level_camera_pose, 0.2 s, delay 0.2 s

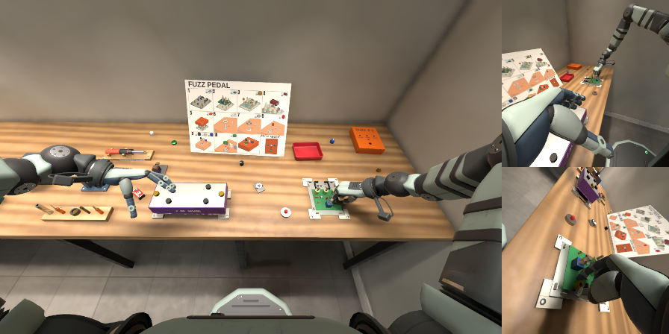R 316 612 325, 0 100 1, -87 -1 50, 1, tips 6 30 105, 19 50 105, 6 38 59, -8 35 52. L -239 419 224, 51 66 -56, -74 1 -67, 81, tips 13 10 103, 18 -89 104, 3 -89 105, -11 -90 102. Base. Head 0 52. Camera 644, 0 78 62, 100 0 0
R579653331500600501413499550001t500500500i500500500m500500500r500500500 L440605306551566444426501433081t500500500i500500500m500500500r500500500 B500500500 E500500

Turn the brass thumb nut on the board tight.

R579653331500600501413500550000t509506498i494495498
